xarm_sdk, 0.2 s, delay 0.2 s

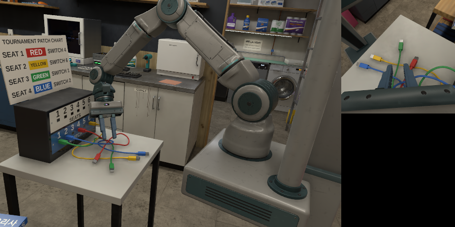R 490 146 77, -50 34 -80, 57 82 0, 24. Base. Camera -46 743 453, 43 -84 -33, -87 -48 10
arm.set_servo_cartesian([489.6, 145.6, 77.1, -179.8, -37.1, 145.0])
arm.set_gripper_position(183)
base.move(0.0, 0.0, 0.0)

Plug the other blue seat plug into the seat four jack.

arm.set_servo_cartesian([469.4, 126.0, 70.4, -179.2, -38.8, 176.9])
arm.set_gripper_position(206)
base.move(0.1, 0.0, 0.0)
